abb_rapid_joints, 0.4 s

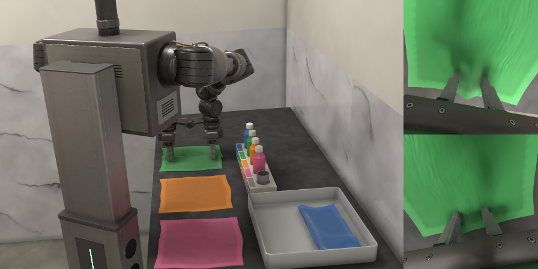R joints 78 1 -122 64 -56 2 41, 549 -77 15, 1 0 -100, 90 44 0, 40. L joints 78 7 -119 85 -58 -10 105, 472 80 15, 0 -1 -100, -90 -44 0, 40. Torso joints 835. Base. Camera -1106 -862 855, 83 42 -38, 43 -90 -5
T_ROB_R: MoveAbsJ [78.3,0.8,-121.9,64.0,-56.2,2.3,41.1], vmax, fine, tool0;
T_ROB_R: g_MoveTo 40.3;
T_ROB_L: MoveAbsJ [77.6,6.6,-119.3,85.0,-58.0,-9.9,104.7], vmax, fine, tool0;
T_ROB_L: g_MoveTo 40.5;
Set_torso [835.0];
Set_base [0.0,0.0,0.0];

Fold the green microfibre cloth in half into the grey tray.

T_ROB_R: MoveAbsJ [78.0,0.7,-122.0,63.5,-56.0,2.4,40.9], vmax, fine, tool0;
T_ROB_R: g_MoveTo 30.7;
T_ROB_L: MoveAbsJ [77.3,6.2,-119.5,84.0,-58.1,-9.3,104.3], vmax, fine, tool0;
T_ROB_L: g_MoveTo 30.9;
